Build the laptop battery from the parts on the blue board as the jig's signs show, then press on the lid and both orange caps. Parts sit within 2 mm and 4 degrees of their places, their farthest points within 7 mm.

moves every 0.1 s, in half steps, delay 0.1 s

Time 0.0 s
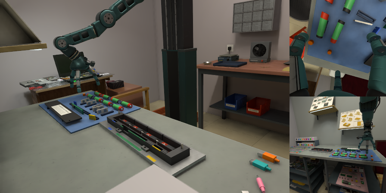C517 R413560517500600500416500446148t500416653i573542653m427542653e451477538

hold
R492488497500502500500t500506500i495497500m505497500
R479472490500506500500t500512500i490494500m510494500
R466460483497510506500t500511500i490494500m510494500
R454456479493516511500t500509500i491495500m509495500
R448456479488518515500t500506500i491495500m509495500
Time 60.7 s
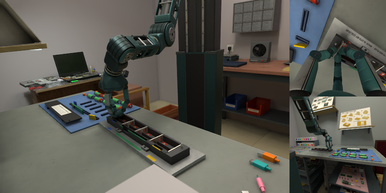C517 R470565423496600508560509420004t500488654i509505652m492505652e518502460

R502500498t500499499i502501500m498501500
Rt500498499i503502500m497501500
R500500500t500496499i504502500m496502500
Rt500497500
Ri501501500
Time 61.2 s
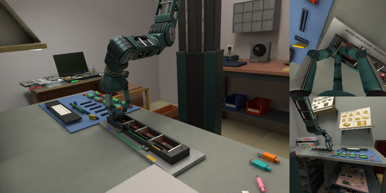C517 R471565423496600508560509420012t500484653i512507652m489507652e518502460

Rt500501500
hold
Rt500498499i502501500m497502500
R500494500t500492499i507504500m493504500
R500486502t500487500i512507500m488507500
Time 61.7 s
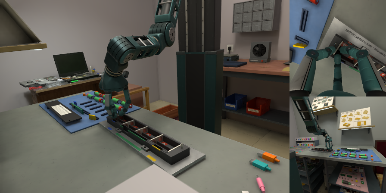C517 R471565423496600508560509420016t500483652i514508652m486508652e518502460

R501478512500496498500t500484500i515509500m486508500
R501476528500490498500
R501480552498480498500
R503484573496472498500m497502500
R503488587496470496500
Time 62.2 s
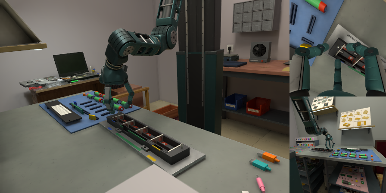C517 R471560431497600506568507427050t500466652i529517652m471516652e523508472

R503496591496468496500
R503504591496466498500
R503512591496466498500
R503520587496468498500
R504526579496470498500
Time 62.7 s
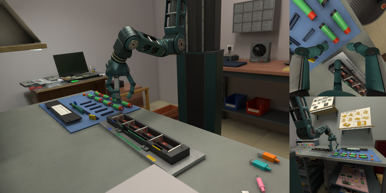C517 R472560454499600502586502449052t500466652i530517652m470517652e534514489

R502526559498478500500
R500522536500488500500
R500512516500494500500
hold
hold
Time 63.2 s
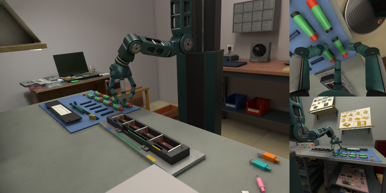C517 R473566468500600500594499465052t500466652i530517652m470517652e543514498

R500516500t500502500i498499500m502499500
R500532500t500508500i493496500m507496500
R502530500t500512500i490494500m510494500
R500522500t500512500i490494500m510494500
R500512500t500510500i490494500m510494500
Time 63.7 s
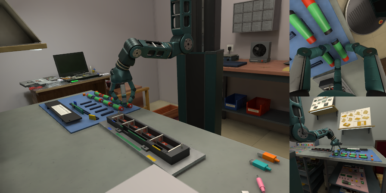C517 R473571468500600500594500465035t500475652i523513652m477513653e544514499

R500504500t500503499i496498498m504497498
R500502500t500504497i493496496m507496496
Rt500507496i489493494m509495494
Rm508495496
hold
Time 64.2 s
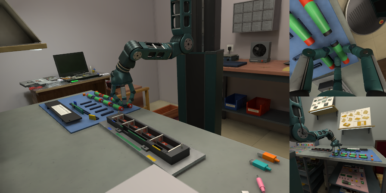C517 R473572468500600500594500465024t500481651i519511652m483510651e544514499

hold
R502482502t500504499
R502464498m507497497
R504452484m506498498
R505446466t500504498m507496497
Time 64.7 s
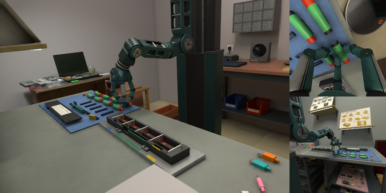C517 R473569468500600500594500465021t500483651i520511652m485509650e544514499

R508450439500502500500
R513458411
R517474393500502500500
R519490387500504500500
R519496387
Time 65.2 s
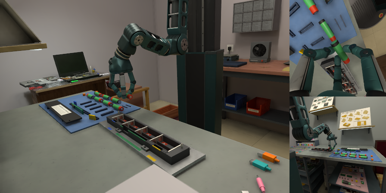C517 R476557448499600500593501464021t500483651i520511652m486508650e535514490

R519498387500502498500
R519502387500502498500
R517506387498504500500
R517512393
R516516403498502500500
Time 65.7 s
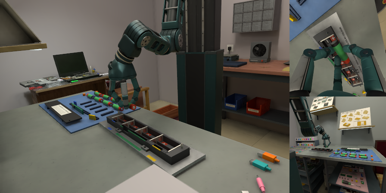C517 R481557417500600501592501461021t500483651i520511652m486508650e527508468

R513520429
R508522459
R504520482
R500514496
R500508502
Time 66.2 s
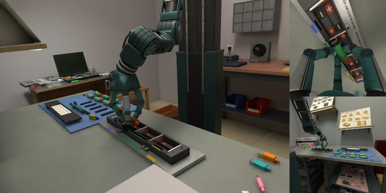C517 R484563400500600500592500460021t500483651i520511652m486508650e525501454

hold
hold
R500500500
hold
R498504500500502500500
R498508500
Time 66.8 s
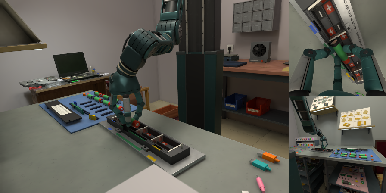C517 R483564400500600500592500460021t500483651i520511652m486508650e524500454

R498506498
R500504498
hold
hold
hold
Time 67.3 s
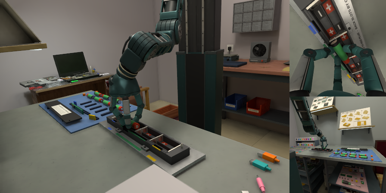C517 R483566400500600500591500459021t500483651i520511652m486508650e524500454

Rt500503499i490494496m504497498
R500498500t500498500i495497498m499500500
Rt500493502i500500499m494503502
Rt500492502i502501500m492504502
Rt500492502i502501500m492505502
Rt500496501m495503501
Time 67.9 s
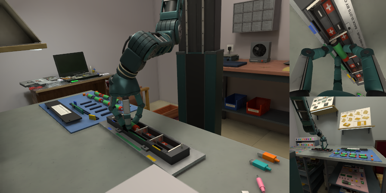C517 R483565400500600500591500459032t500475653i521512652m479512652e524500454

Rt500499500m498501500
hold
Rm501500500
R500498500t500498500i502501500m498501500
R500492500t500492500i507504500m494504500
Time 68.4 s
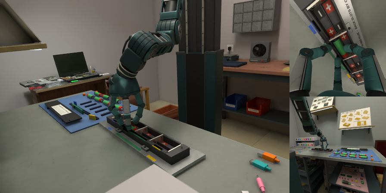C517 R483565400500600500591500459035t500474653i522513652m477513652e524500454

R500486502i507504500m493504500
R497482514
R491480529
R481480554
R472482578500498498500
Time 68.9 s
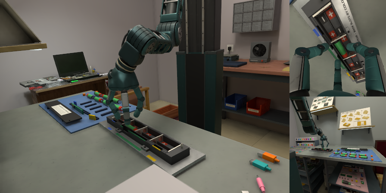C517 R481560406500600500591500459051t500466653i529517652m470517653e525504460

R469490593
R468496599502496500500
R468500601
R468502599500496500500
R466506599
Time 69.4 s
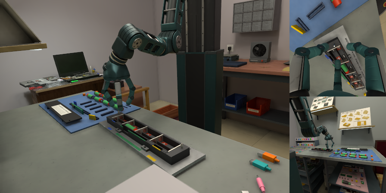C517 R473559431500600500593499462051t500466653i529517652m470517653e527510475

R466510599502498502500
R468518595502498502500
R471526588500496500500
R477526566
R486522541
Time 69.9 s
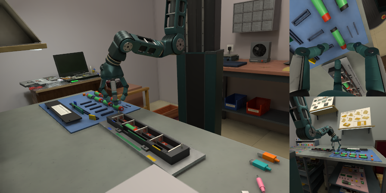C517 R465564457501600499594499465051t500466653i529517652m470517653e533514490

R494514520
hold
hold
R500516500t500503500i498499500m502499500
R500532500t500508500i493496500m507496500
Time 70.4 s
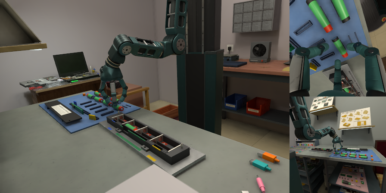C517 R464566460500600500594500465051t500466653i529517652m470517653e534514492

R502530500t500512500i490494500m511494500
R500520500t500512500i490494500m511494500
R500512500t500505500i493496500
Rt500504498i495497498m505497498
R500502500t500506497i491495496m507496496
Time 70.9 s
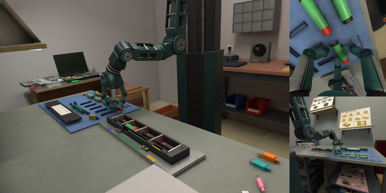C517 R464572460500600500594500465026t500479652i520511653m482511653e534514492

Rt500508496i489493494m509495495
hold
Rt500506498i488493494m508495496
Ri489493495
Rm507496497
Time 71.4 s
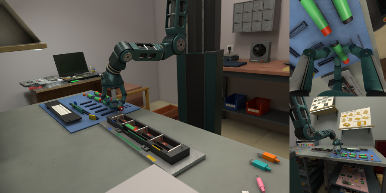C517 R464572460500600500594500465022t500483651i519511652m484509651e534514492

hold
Rm507497497
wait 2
Rm507497497
R502500502m507497497
Rm507498497
Ri488493494m508498497
Rm508498497
Rm508498497
R502492502m508498497
R502474502m508498497
R505456494t500503499i490493495m506500498
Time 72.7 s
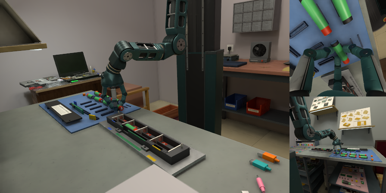C517 R464571461500600500594500465022t500483651i519511652m485509651e534514492

R508448479i489493495m505500498
R517448453i489493495m506500498
R527454426t501505498i488492494m507500498
R537466407500502500500t501505498i488492494m507500498
R543482396t501504498i488492494m507500498
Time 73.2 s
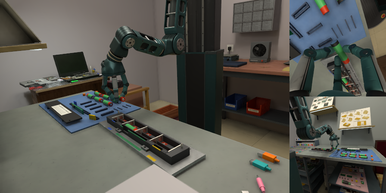C517 R470557446500600500593500464022t500483651i519511652m485509651e531513486

R545494394500502500500t501504498i488492494m507500497
R545498394500502498500t501504498m507500497
R543498394500502498500i488492494m507500498
R543500394t501504499i488492494m506501498
R545502394498502500500t501504499i488492494m506501498
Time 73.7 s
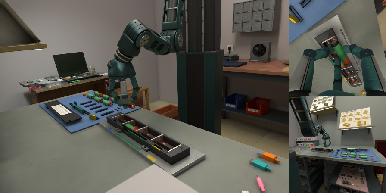C517 R481557419500600501593501463021t500483651i519511652m485509651e528509472

R545504394498504500500t501504499i488492494m506501498
R542508398t501504498i487492494m506501498
R540514403t501504498i487492493m506501498
R532518421t501504498i487491493m506501498
R521520448500502498500t501504498i487491493m506502498
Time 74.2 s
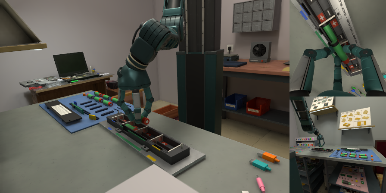C517 R492559391499600500592501461022t500483651i519511652m485509651e527498449

R513522473t501504498i488491493m506502498
R505518490498500500500t501504498i488491493m506502498
R502512500t501504498i488491493m506502498
R500506502t501504498i488491493m506502498
Rt501504499i488491494m506502499
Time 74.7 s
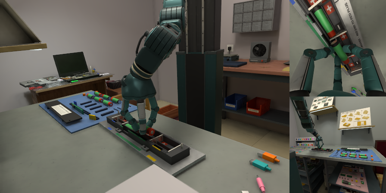C517 R494564385500600500592500461022t500483651i519511652m484509651e527491440

Rt501504499i488491494m506502499
Rt501504499i488491494m506502499
R500502500t501504498i488491494m507502498
R500506500500502500500t501504498i488491494m507502498
R500508500t501504498i488491494m507502498
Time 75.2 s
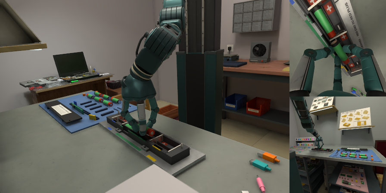C517 R494565385500600500592500460022t500483651i519511652m484509651e527490440

Rt501504498i488491494m506502498
R500502500t501504498i488491494m506502498
Rt501504498i488491493m506502498
Rt501504498i488491493m506502498
Rt501504498i488491493m506502498
Rt501504498i488491493m506502498
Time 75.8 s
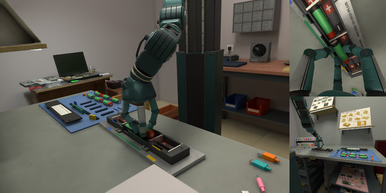C517 R494566385500600500592500460022t500483651i519511651m484509651e527490440

Rt500502499i494495497m503501499
R500498500t500500501i500500501m500500501
Rt500499500i501500500m499501500
R500498500t500498500i501500500m498501500
Rt500497500i501501499m498501500
Rt500497500i501501499m498501500
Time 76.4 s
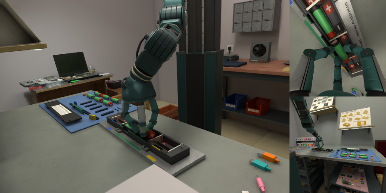C517 R494565385500600500592500460025t500481651i521512652m483510651e527490440

Rt500496500i501501500m497502500
Rt500496501m497502501
Ri500500501m497502501
Rt500496501i501500501m496502501
R500494500t500491500i506503500m492504500
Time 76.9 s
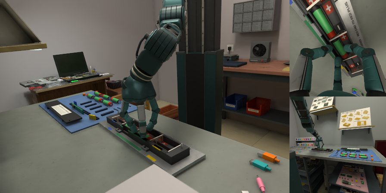C517 R494565385500600500592500460033t500476652i523513652m479512652e527490440

R500488502t500491500i507504500m492505500
R495482514
R489478531t500497500
R478480562
R467484591500498500500
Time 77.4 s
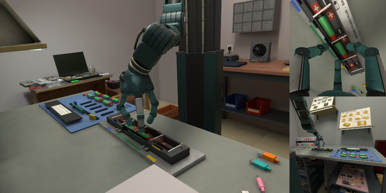C517 R492560392500600500592500460051t500466652i529517653m471517652e527497448

R459490610
R456494620502498500500
R456498622502498500500
R456500622500498500500
R456502622500498500500
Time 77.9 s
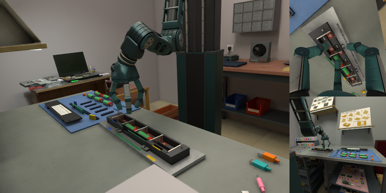C517 R480559425500600499592499462051t500466652i530517653m471517652e529510475

R456502620
R456500620502498502500
R456500622
R454504620502498500500
R456510618
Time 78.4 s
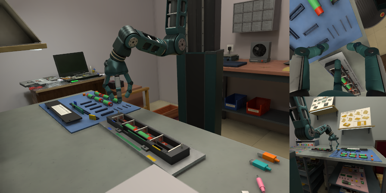C517 R468559458501600500593499463051t500466652i530517653m471517652e535514492

R458518614502498502500
R459526606
R470526583
R481524552500498500500
R489516525
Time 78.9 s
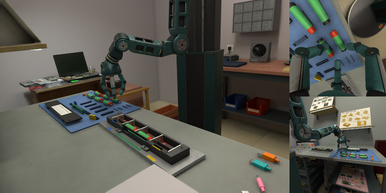C517 R460565484500600499594499465051t500466652i530517653m471517652e539514497

R495506508
hold
hold
hold
hold
R500500498
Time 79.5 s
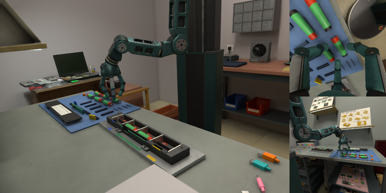C517 R459566485500600500594500465051t500466652i530517653m471517652e539514497

hold
hold
R500516500t500502500i498499500m501499500
R500530500t500507500i494496500m506497500
R500530500t500512500i489494500m510494500
R500522500t500512500i489494500m510494500
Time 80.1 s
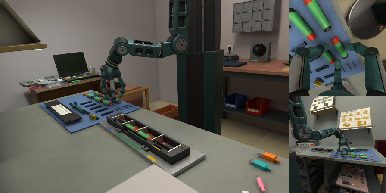C517 R459570484500600500594500465044t500470653i526515653m473515652e539514497

R500512500t500511500i490494500m510494500
Rt500503499i496498498m504498499
R500502500t500504498i493496496m505497497
Rt500505496i490494494m506496495
Rt500503498i492496496m504498497
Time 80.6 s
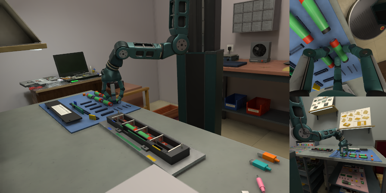C517 R459572484500600500594500465025t500480652i519511652m482510652e539514497

Rt500505498i491495497m505497498
Rt500504499
hold
hold
hold
R500482500
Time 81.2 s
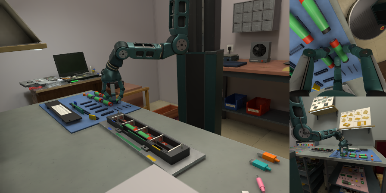C517 R459572484500600500594500465023t500481651i519511652m484509651e539514497

R500464498
R506452484
R514446465i490494495
R524450436t500504499i489493495m505497498
R533460411500502500500t500505498i487493494m507497497
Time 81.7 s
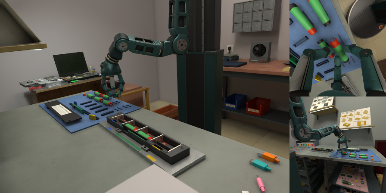C517 R461561479500600500594500465023t500482651i519511653m484509651e538514496

R539476395t500506498i486492494m508496497
R542488386500504500500m507497497
R544496384i487493494m507496496
R542500384498502498500m507496497
R542500384498502498500
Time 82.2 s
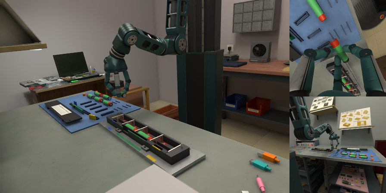C517 R471556452499600501593501463021t500483651i520511653m485508650e534514490

R543500386500504498500
R543504386
R542506386498502500500
R541510392498502500500
R538516403498502498500
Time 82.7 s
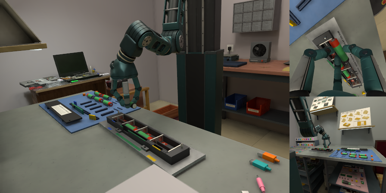C517 R482557420499600501592501460020t500483651i520511653m486508651e529509471

R527520428498502498500
R516520455
R506518480
R500514496
R500508500t500503498i489494495m504497498
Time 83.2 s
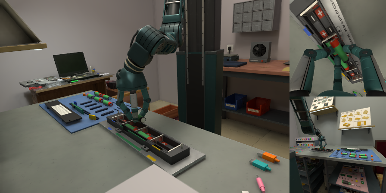C517 R489563403500600500591500459020t500483651i520511653m486508651e528503458

Rt500502499i491495496m503498499
hold
Rm503498498
hold
R498504502
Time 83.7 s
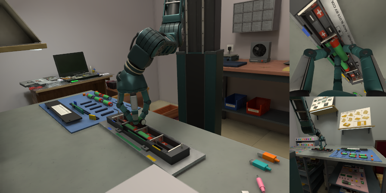C517 R489564403500600500591500459021t500483651i520512653m485508651e528503458

R498510500
R498508500
R500504498
R500502500
hold
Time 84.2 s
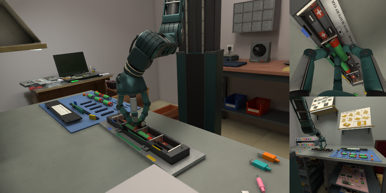C517 R489565403500600500591500459021t500483651i520512653m486508650e527503457

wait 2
Rt500501499i491495496m502499499
R500498500t500497500i496497498m498501500
Rt500493501i500500499m494503502
Rt500492502i502501500m493504502
Rt500494502m493504502
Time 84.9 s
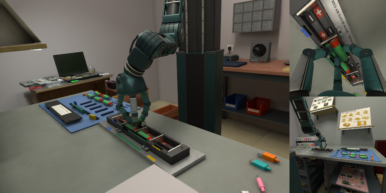C517 R489565403500600500591500459025t500480651i520512653m484510651e527503457

Rt500497501i502501500
Rt500499500m499501500
hold
hold
R500492500t500496500i503502500m497502500
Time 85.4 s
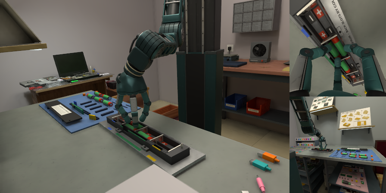C517 R489565403500600500591500459035t500474653i522513653m478513652e527503457

R500484502t500492500i507504500m493504500
R492480515
R483480532
R468482559
R456484582500498500500
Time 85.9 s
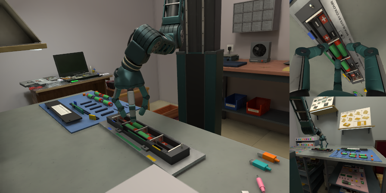C517 R485560410500600500591500459051t500466653i529517653m471517652e527506463

R448490599
R443496605502498500500
R443500607502496500500
R445500605
R443500605500498502500
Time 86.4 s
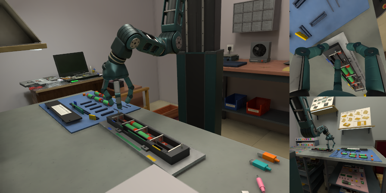C517 R470559439501600500592499462051t500466653i529517653m471517652e528512481

R443500605500498502500
R443506605
R443512605502496500500
R448518599
R453524590502498502500
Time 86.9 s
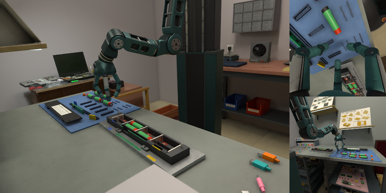C517 R456561465501600500593499464051t500466653i529517653m471517652e529513490

R465526565
R478522542
R488512519
hold
hold
